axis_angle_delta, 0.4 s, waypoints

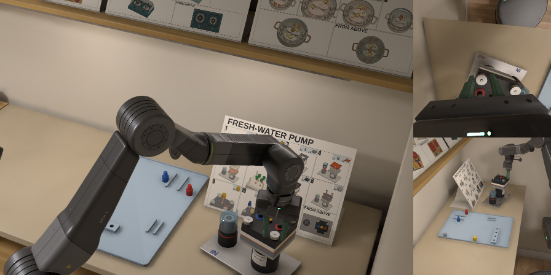R 408 -493 185, 0 0 -100, 1 100 0, 35. Base. Camera -711 -540 1219, 81 17 -56, 23 -97 4

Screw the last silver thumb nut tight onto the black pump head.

position: 0.2 0.3 1.3; rotation: 0.91 -0.41 0.01 0.1
base: 0.0 0.0 0.0
